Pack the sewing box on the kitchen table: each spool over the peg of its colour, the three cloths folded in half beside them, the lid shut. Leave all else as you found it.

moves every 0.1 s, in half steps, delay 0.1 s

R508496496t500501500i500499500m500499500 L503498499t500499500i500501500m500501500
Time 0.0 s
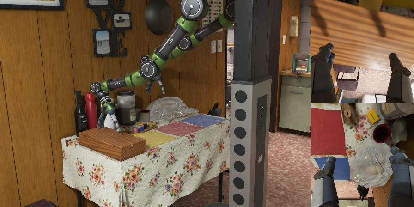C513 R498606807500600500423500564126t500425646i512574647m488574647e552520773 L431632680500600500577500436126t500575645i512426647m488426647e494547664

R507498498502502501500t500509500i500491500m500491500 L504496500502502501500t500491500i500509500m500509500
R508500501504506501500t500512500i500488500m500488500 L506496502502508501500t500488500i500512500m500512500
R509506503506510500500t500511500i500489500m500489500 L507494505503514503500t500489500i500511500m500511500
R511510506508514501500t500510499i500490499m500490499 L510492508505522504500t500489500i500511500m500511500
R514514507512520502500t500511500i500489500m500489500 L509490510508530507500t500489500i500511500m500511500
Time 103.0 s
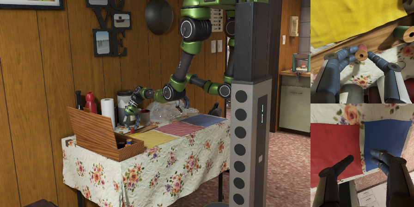C513 R545633788522595522566469568039t500471645i512527647m488527647e612592735 L458651743500600500406500466020t500519645i512483647m488481646e524582680

L501468498
L501442498
L502424494500498500500
L505412474500496500500
L509410446500492500500
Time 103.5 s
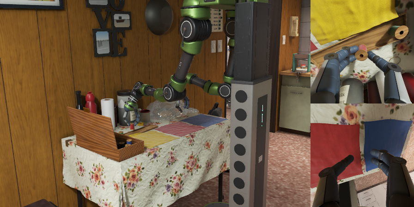C513 R545633788522595522566469568039t500471645i512527647m488527647e612592735 L458641743500600500406500465020t500519645i512483647m488481646e525583678

L512426411500486500500
L515444384500482500500
L518464366498480499500
L518474359498478499500
L519482358498478499500
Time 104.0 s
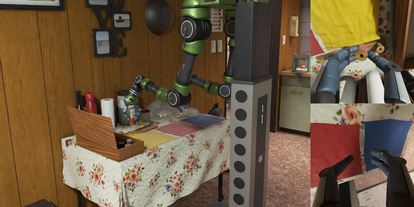C513 R545633788522595522566469568039t500471645i512527647m488527647e612592735 L461630721500600500411500455020t500519645i512483647m488481646e532589664

L519488358500478500500
L519494356500478500500
L519496356500478500500
L519496356498478499500
L519496356498478499500
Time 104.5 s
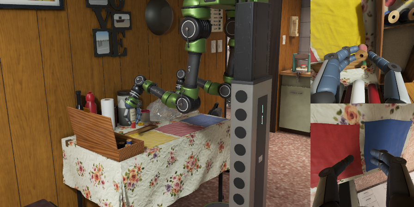C513 R545633788522595522566469568039t500471645i512527647m488527647e611592735 L464628696500600501418500443020t500519645i512483647m488481646e541592652

L519496358498476499500
L518498359497478501500
L518502370497480501500
L517508385497482501500
L512526415498486499500
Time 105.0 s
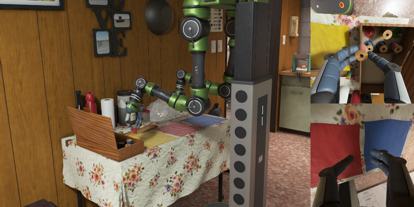C513 R545633788522595522566469568039t500471645i512527647m488527647e611592735 L467628669500600500427500432020t500519645i512483647m488481646e553593642

L509542446
L506548472
L502542488
L501528496
hold
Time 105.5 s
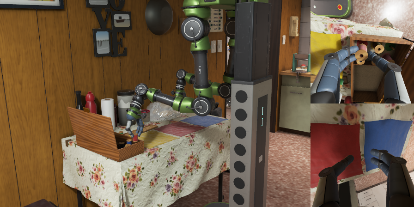C513 R545633788522595522566469568039t500471645i512527647m488527647e611592735 L468636660500600500430500428020t500519645i512483647m488481646e559592639

hold
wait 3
L503500499
L503504499501500503500
L503506499
L503506499
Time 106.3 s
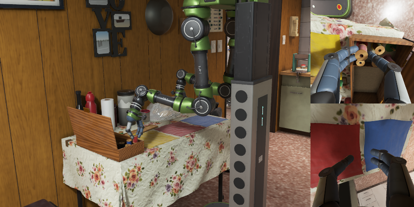C513 R545633788522595522566469568039t500471645i512527647m488527647e611592735 L469638660500600500430500428020t500519645i512483647m488481646e560592639

L503506499
L500508500
L500510500
L500510500
L503512499
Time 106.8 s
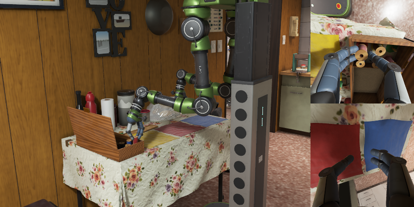C513 R545633788522595522566469568039t500471645i512527647m488527647e611592735 L468639660499600500430499428020t500519645i512483647m488481646e560592639

L503512499
L503514499
L501512498
hold
hold
